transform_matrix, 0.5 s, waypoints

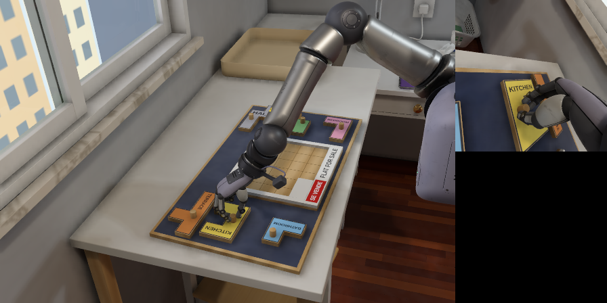R 504 99 43, -1 0 -100, 86 50 -1, 11, tips 13 28 105, 20 51 105, 5 51 105, -8 34 55. Base. Camera 152 914 786, 33 -77 -54, -93 -35 -7
matrix: -0.503 0.864 -0.008 0.504 0.864 0.503 0.003 0.099 0.007 -0.006 -1.000 0.043; gripper: 0.011; thumb: 0.013 0.028 0.105; index: 0.020 0.051 0.105; middle: 0.005 0.051 0.105; ring: -0.008 0.034 0.055
base: 0.000 0.000 0.000

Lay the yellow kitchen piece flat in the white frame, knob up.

matrix: -0.503 0.864 -0.008 0.504 0.864 0.503 0.002 0.099 0.006 -0.005 -1.000 0.040; gripper: 0.000; thumb: 0.014 0.043 0.099; index: 0.019 0.044 0.103; middle: 0.005 0.046 0.102; ring: -0.008 0.034 0.050
